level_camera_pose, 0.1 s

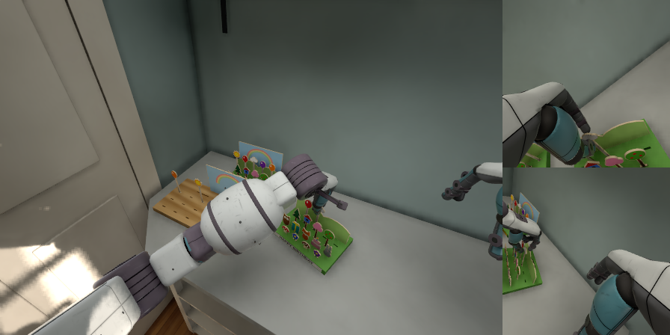R 444 362 305, 0 100 0, 13 0 99, 119, tips 21 -14 152, 30 130 154, 6 130 155. L 220 546 513, 7 99 10, -59 12 -80, 3, tips 21 -41 153, 24 -75 155, 9 -54 92. Base. Head 7 37. Camera 685, 0 61 79, 100 0 0
R611590326500600500513500599119t500500500i500500500m500500500 L555637378507599510441512420003t500500500i500500500m500500500 B500500500 E500500

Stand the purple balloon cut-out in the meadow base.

L555635378507599510441512420002m500501500
